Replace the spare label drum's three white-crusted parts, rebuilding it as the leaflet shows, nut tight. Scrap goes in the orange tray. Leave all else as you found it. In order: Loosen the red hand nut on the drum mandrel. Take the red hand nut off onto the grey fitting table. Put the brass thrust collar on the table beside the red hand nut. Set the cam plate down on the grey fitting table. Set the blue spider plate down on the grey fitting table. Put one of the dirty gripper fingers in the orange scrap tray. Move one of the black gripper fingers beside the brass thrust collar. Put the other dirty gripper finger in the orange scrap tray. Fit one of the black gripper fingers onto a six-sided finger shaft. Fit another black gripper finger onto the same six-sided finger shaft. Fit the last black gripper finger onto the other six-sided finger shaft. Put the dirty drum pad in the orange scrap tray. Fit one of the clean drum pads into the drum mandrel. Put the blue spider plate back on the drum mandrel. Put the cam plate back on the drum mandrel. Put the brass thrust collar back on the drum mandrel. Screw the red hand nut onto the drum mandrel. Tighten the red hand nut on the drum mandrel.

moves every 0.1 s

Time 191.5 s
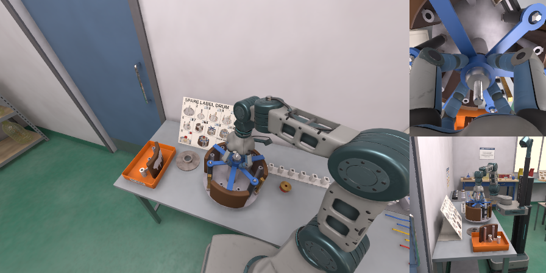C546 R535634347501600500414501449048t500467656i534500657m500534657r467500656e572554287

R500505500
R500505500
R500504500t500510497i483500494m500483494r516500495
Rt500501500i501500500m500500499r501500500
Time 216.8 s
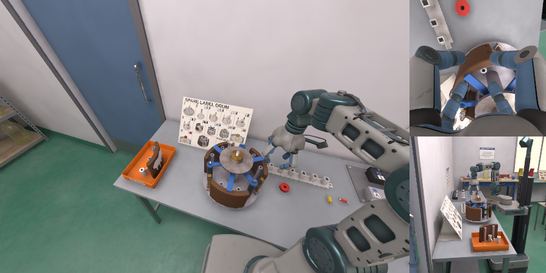C546 R574624341499600500403499477060t500460658i539500657m500539657r461500657e584551270

R542535495500497499500
R540538496501497499500
R538541495501497500500
R533544495501497500500
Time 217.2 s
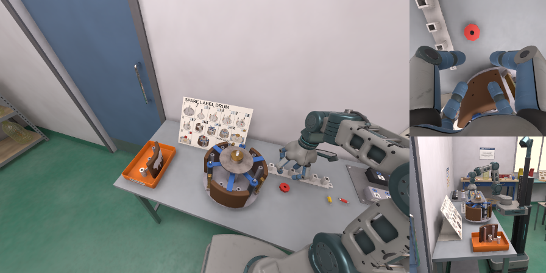C546 R594643339499600500404499472060t500460658i539500657m500539657r461500657e588552271

R529546497501497499500
R522547498500497499500
R515545498500498499500e510511519
R508536499501499499500
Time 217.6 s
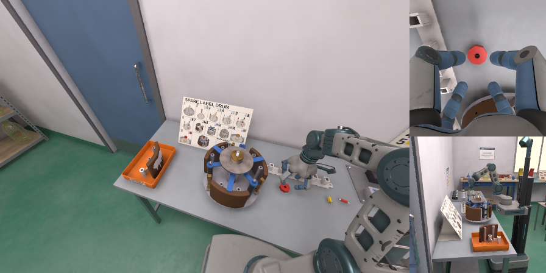C546 R602661337499600499405499468060t500460658i539500657m500539657r461500657e592555279

R504525499
R500513501501499500500
hold
hold
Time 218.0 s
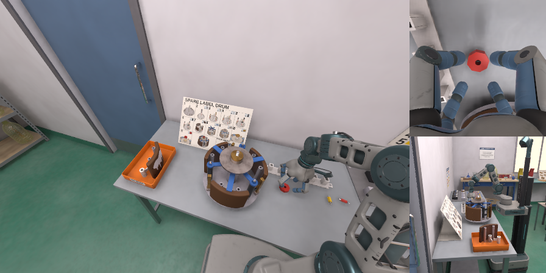C546 R603668337500600500406500467060t500460658i539500657m500539657r461500657e594557282

hold
hold
hold
R500500501
hold
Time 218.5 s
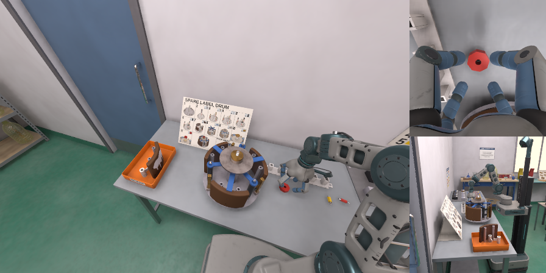C546 R603668338500600500405500467060t500460658i539500657m500539657r461500657e594557282

hold
hold
R499509499500501500500
R499519499500502500500
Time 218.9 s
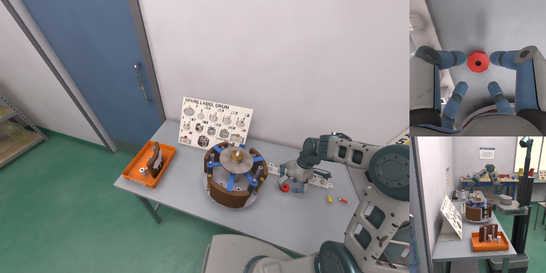C546 R603671338500600500405500468060t500460658i539500657m500539657r461500657e594558283

R499525500500502500500
R499526500t500506500i495500500m500495500r506500500
R499522499t500512500i489500500m500489500r512500500
R499514499t500512500m500489500r512500500
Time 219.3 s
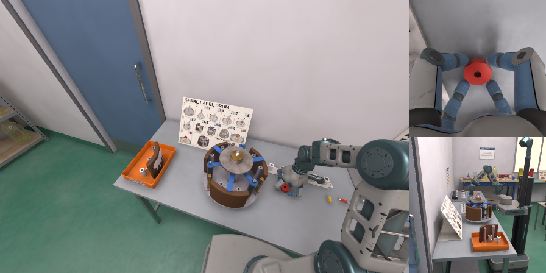C546 R603681337500600500405500470046t500468658i533500657m500533657r468500657e595561290

R500506500t500505500i489500500m500489500r510500500
R500502500i500500501m500499500r501500500
Rt500509496i488500495m500488495r512500495
Rt500517492i476500488m500476488r524500488
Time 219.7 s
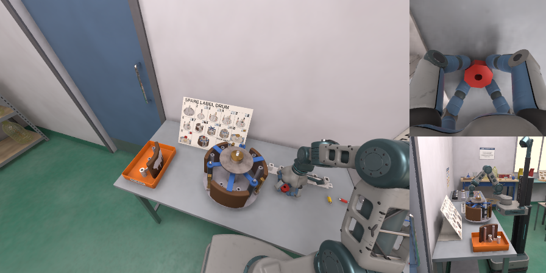C546 R603681337500600500405500470040t500471657i530500658m500530657r471500658e595562290

R500499500t500522489i469500482m500469483r532500482
R500491500i469500483m500469483
R500481500
R499468500500498500500
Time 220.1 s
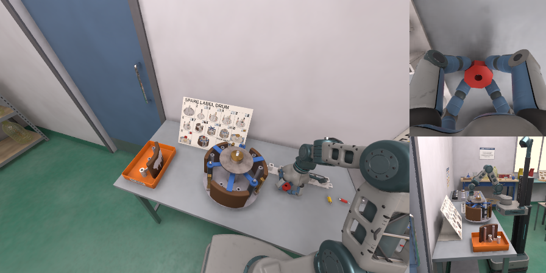C546 R603676337500600500405500469038t500472656i529500657m500530657r472500657e594560288

R498457500500495500500
R492450501500490500500
R486448502500486500500
R478449504499484500500
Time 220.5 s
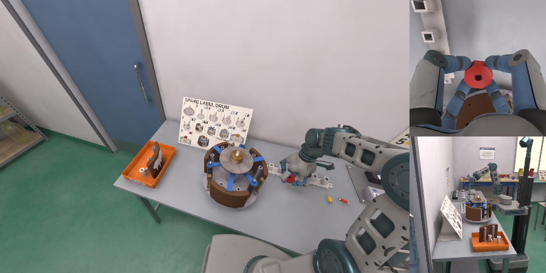C546 R598654338500600501411501455038t500472656i529500657m500530657r472500657e591554276

R473452504499483500500
R468455505499482500500
R465457505499482500500
R462460505499482500500
